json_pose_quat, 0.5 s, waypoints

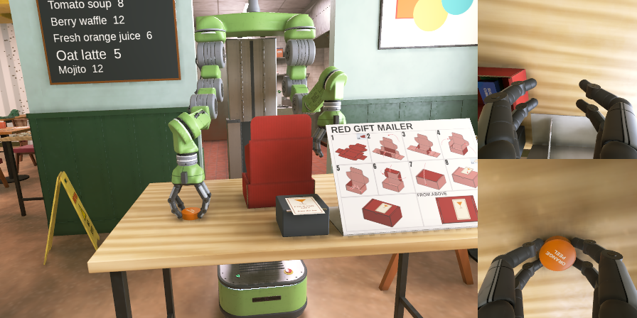R 615 -286 17, 0 0 -100, 17 99 0, 42, tips 18 -29 147, 18 30 147, -18 31 147, -18 -31 147. L 447 209 140, 1 -1 -100, -2 100 -1, 66, tips 18 42 147, 18 -41 147, -18 -41 147, -18 41 147. Base. Camera 1498 -200 368, -97 7 -22, 8 100 -4
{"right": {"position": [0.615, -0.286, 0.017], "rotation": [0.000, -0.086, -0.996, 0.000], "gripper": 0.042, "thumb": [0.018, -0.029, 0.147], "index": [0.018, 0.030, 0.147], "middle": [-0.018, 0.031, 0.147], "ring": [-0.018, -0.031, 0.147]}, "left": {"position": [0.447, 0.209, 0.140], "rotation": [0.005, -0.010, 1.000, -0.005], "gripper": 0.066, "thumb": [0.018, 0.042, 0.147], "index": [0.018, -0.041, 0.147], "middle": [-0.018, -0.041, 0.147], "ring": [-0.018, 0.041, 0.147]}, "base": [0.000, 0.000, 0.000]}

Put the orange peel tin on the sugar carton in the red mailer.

{"right": {"position": [0.615, -0.286, 0.039], "gripper": 0.021, "thumb": [0.018, -0.012, 0.142], "index": [0.018, 0.009, 0.140], "middle": [-0.018, 0.009, 0.140], "ring": [-0.018, -0.009, 0.141]}, "left": {"gripper": 0.067, "thumb": [0.018, 0.041, 0.147]}}
